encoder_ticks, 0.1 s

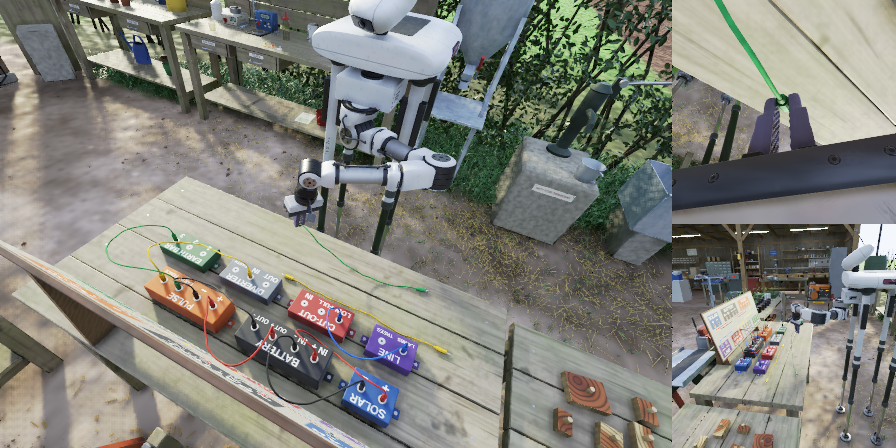R joints -67 98 87 132 -105 -79 -117, 583 -40 136, -6 -18 -98, 80 -60 6, 12. Torso joints 660. Base. Camera 1208 311 854, -67 -24 -71, -42 90 9
1291,3163,3042,3551,851,1155,712,12,660,0,0,2048

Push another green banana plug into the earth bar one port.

1462,3215,3071,3515,928,1152,676,0,662,0,0,2048
